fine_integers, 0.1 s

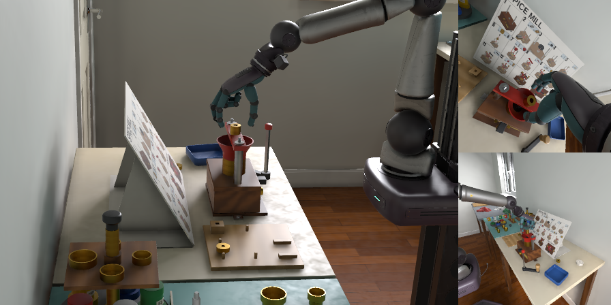R 515 22 213, 0 0 -100, 100 0 0, 58, tips 15 10 125, 24 83 126, 6 84 125, -10 40 66, -21 39 60. Base. Camera 776 1777 801, -13 -93 -35, -99 12 4
51455,2215,21297,-22173,-22246,22,5819,1502,1022,12477,2380,8330,12570,603,8352,12546,-1016,4044,6563,-2115,3869,5956,0,0,0

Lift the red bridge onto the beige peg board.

51434,2209,20313,-22202,-22248,46,5821,1506,1032,12479,2378,8399,12573,597,8386,12534,-1026,4042,6512,-2085,3881,5910,-11,7,-2
